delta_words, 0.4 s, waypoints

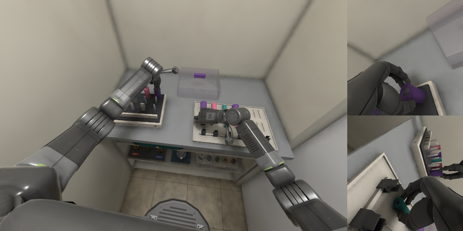R 158 613 455, 8 84 54, -99 0 13, 18, tips 15 32 123, 23 66 125, 6 64 124, -10 41 58, -21 40 53. L -92 533 619, -2 100 0, 14 1 -99, 33, tips 15 -21 124, 24 -69 126, 6 -69 125, -10 -43 56, -22 -42 51. Base. Head 9 51. Camera 642, 0 78 62, 100 0 0

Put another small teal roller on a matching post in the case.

R left 17 up 54 away 1 tipaway 6 ccw 2 tipright 2 close 15t502519493i499488497m500492497r500501498l500501498 L right 4 up 29 near 6 tipnear 1 cw 1 tipright 1 open 7t500503500i500496500m500496500r500500500l501501501 B500500500 E499500
